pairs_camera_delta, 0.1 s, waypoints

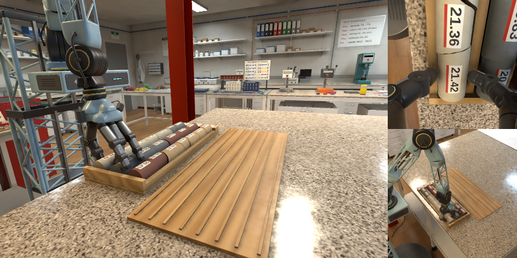R -260 84 647, 10 97 23, 90 1 -44, 43, tips 0 -33 176, 30 98 175, 0 33 178, -30 98 175. Base. Camera 301, -3 -96 -27

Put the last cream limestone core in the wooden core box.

position x=-1 y=-29 z=-8 rotation rx=+0.3 ry=-0.3 rz=+0.7 grip=-1 thumb thumb_x=+0 thumb_y=+0 thumb_z=+0 index index_x=+0 index_y=-1 index_z=+1 middle middle_x=+0 middle_y=+0 middle_z=+0 ring ring_x=+0 ring_y=-1 ring_z=+1 | base forward=+0 left=+0 turn_left=+0.0
